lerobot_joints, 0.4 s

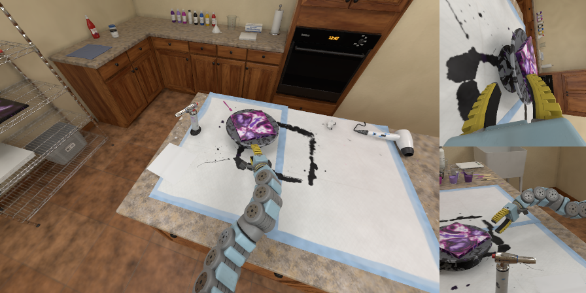R joints 25 6 -16 25 17 -24 40, 809 7 1008, 86 34 -38, 35 14 93, 52. Torso joints 323. Camera 292 22 1666, 60 18 -78, 30 -96 0
{"j1.pos": 25.5, "j2.pos": 5.8, "j3.pos": -16.3, "j4.pos": 25.2, "j5.pos": 17.1, "j6.pos": -23.7, "j7.pos": 40.3, "grip.pos": 56, "t1.pos": 323.2}

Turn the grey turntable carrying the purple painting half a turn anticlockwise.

{"j1.pos": 9.3, "j2.pos": 4.9, "j3.pos": -22.7, "j4.pos": 25.6, "j5.pos": -20.0, "j6.pos": -17.0, "j7.pos": 61.6, "grip.pos": 55, "t1.pos": 323.2}
